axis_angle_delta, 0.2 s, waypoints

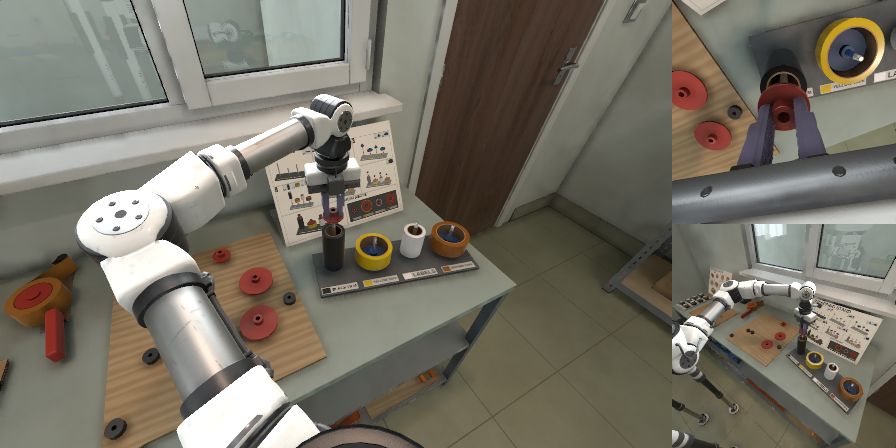R 769 128 217, 1 -1 -100, 40 -92 1, 20. Base. Camera 252 17 658, 72 15 -67, 20 -98 0

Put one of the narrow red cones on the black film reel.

position: 0.0 0.0 -1.6; rotation: -0.12 -0.79 0.60 0.1; gripper: 1.5
base: 0.0 0.0 0.0
